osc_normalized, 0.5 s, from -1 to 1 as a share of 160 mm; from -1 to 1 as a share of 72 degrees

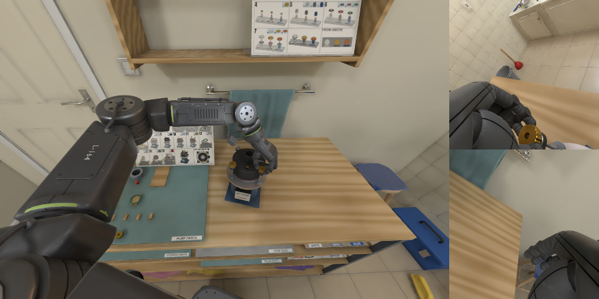R 419 -385 383, 0 0 -100, 100 0 0, 81, tips 13 -10 103, 18 89 104, 3 90 105, -11 90 102, -24 88 86. L 491 8 227, 1 3 -100, 20 98 3, 15, tips 13 -26 104, 21 -54 105, 5 -54 105, -9 -36 47, -18 -35 43. Base. Head 18 42. Camera 133 24 617, 71 23 -67, 31 -95 0

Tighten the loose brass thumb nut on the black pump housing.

[0.001, 0.000, 0.000, 0.000, 0.000, 0.000, -1.00, 0.000, 0.000, 0.000, 0.000, 0.000, 0.000, 0.000, 0.000, 0.000, 0.000, 0.000, 0.000, 0.000, 0.000, 0.000, -0.003, -0.003, -0.001, -0.004, 0.002, -0.184, 0.97, -0.006, 0.031, 0.013, -0.003, -0.018, 0.008, 0.004, -0.014, 0.007, 0.000, 0.000, 0.000, 0.000, 0.000, 0.000, 0.000, 0.000, 0.000, 0.000, 0.000]
